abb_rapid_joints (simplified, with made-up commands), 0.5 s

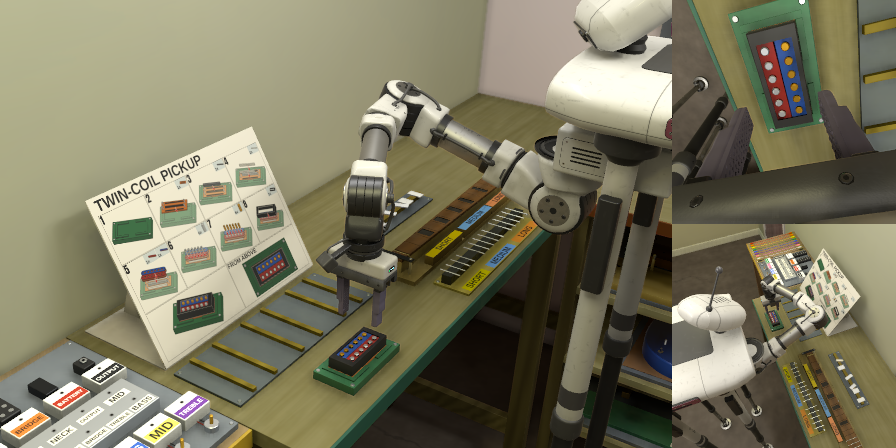R joints -2 110 -88 116 -71 84 26, 448 381 112, 0 0 -100, 100 0 0, 57. Torso joints 662. Base. Camera -175 1440 910, 48 -75 -45, -83 -55 3
MoveAbsJ [-1.5,109.8,-87.8,115.5,-71.2,83.5,26.4], v10, fine, tool0;
g_MoveTo 57.2;
Set_torso [661.6];
Set_base [0.0,0.0,0.0];

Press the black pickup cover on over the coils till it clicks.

Stop;
